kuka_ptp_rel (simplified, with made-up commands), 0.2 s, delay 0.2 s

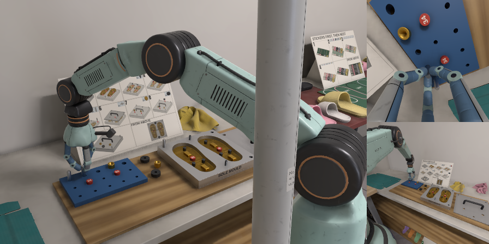R joints -22 56 58 -3 58 -96, 597 249 60, 1 0 -100, -50 87 0, 6, tips 0 -10 146, 10 5 146, -11 6 146. Torso joints 280. Base. Camera -297 527 657, 73 -53 -44, -58 -82 3

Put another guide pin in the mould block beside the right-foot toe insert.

PTP_REL {A1 0.45, A2 -2.26, A3 0.97, A4 0.12, A5 1.25, A6 -0.57}
GRIP(0.0)
